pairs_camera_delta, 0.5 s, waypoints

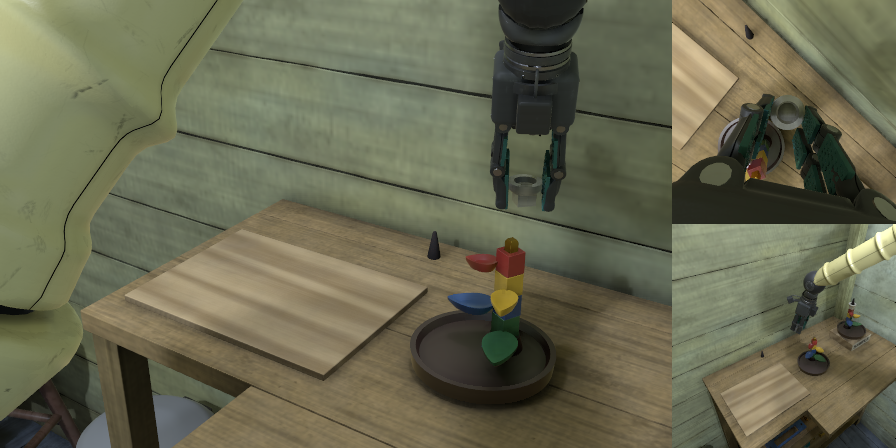R 205 -44 923, 7 77 63, 98 5 -18, 35. Camera 1331, -2 -90 -43

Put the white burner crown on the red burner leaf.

position x=-25 y=+3 z=-109 rotation rx=-0.1 ry=-18.0 rz=-8.4 grip=-9
